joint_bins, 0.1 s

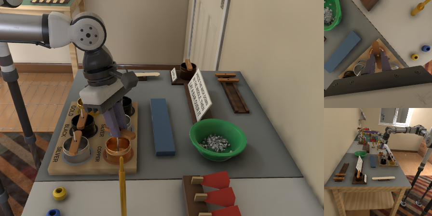R joints 105 95 -93 114 -96 73 -140, 591 -361 115, 23 -12 -97, -48 -88 -1, 17. Torso joints 649. Base. Camera 647 -869 529, 6 82 -57, 100 -5 5

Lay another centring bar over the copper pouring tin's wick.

129 130 128 129 130 128 130 0 126 128 128 128
